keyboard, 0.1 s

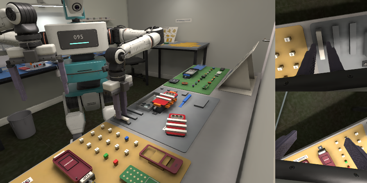R -342 226 535, 0 100 0, 96 0 29, 128. L -90 379 623, 0 100 0, 61 0 79, 26. Camera 417, -2 40 92, 100 5 0

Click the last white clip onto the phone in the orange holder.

L> f1 s1
